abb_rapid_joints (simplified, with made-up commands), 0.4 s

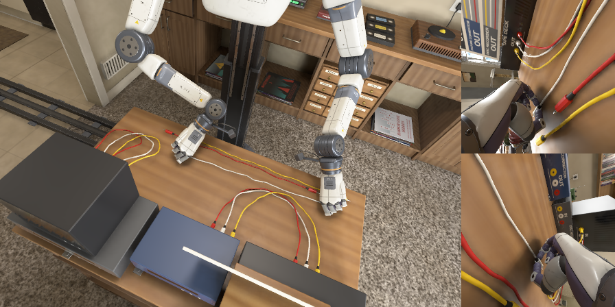R joints 34 14 -96 85 -6 -98 76, 400 -88 800, 1 -56 -83, 100 2 0, 1, tips 18 34 106, 19 57 107, 7 44 67, -10 40 60, -21 40 54. L joints -16 34 -7 91 -15 -40 20, 417 479 801, 3 55 -83, -100 6 0, 1, tips 17 -34 106, 19 -57 108, 7 -44 66, -10 -40 59, -21 -40 53. Torso joints 870. Camera 916 187 1572, -60 -10 -79, -30 95 10
T_ROB_R: MoveAbsJ [34.0,13.8,-96.4,84.8,-6.3,-97.9,76.2], v10, fine, tool0;
T_ROB_R: g_MoveTo 1.3;
T_ROB_R: Set_thumb [17.6,34.3,105.8];
T_ROB_R: Set_index [18.5,57.2,107.0];
T_ROB_R: Set_middle [6.8,44.0,67.1];
T_ROB_R: Set_ring [-9.7,40.0,59.6];
T_ROB_R: Set_little [-21.0,39.6,53.9];
T_ROB_L: MoveAbsJ [-15.7,34.1,-7.2,90.5,-15.2,-40.5,20.3], v10, fine, tool0;
T_ROB_L: g_MoveTo 1.1;
T_ROB_L: Set_thumb [17.3,-34.3,106.1];
T_ROB_L: Set_index [18.5,-56.9,108.0];
T_ROB_L: Set_middle [6.6,-43.8,66.2];
T_ROB_L: Set_ring [-9.6,-40.2,58.8];
T_ROB_L: Set_little [-21.3,-40.4,53.2];
Set_torso [870.1];

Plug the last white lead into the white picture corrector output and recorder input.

T_ROB_R: MoveAbsJ [38.0,15.7,-98.1,92.3,-5.0,-101.4,71.5], v100, fine, tool0;
T_ROB_R: g_MoveTo 0.0;
T_ROB_R: Set_thumb [18.3,41.4,102.9];
T_ROB_R: Set_index [19.8,50.2,104.4];
T_ROB_R: Set_middle [6.8,45.0,63.2];
T_ROB_R: Set_ring [-9.7,41.6,56.0];
T_ROB_R: Set_little [-21.0,40.6,51.9];
T_ROB_L: MoveAbsJ [-17.3,36.3,-8.4,99.1,-14.9,-45.3,17.5], v100, fine, tool0;
T_ROB_L: g_MoveTo 0.0;
T_ROB_L: Set_thumb [17.8,-41.3,102.9];
T_ROB_L: Set_index [19.8,-50.1,104.6];
T_ROB_L: Set_middle [6.6,-44.8,63.1];
T_ROB_L: Set_ring [-9.6,-41.7,56.0];
T_ROB_L: Set_little [-21.4,-41.9,50.6];
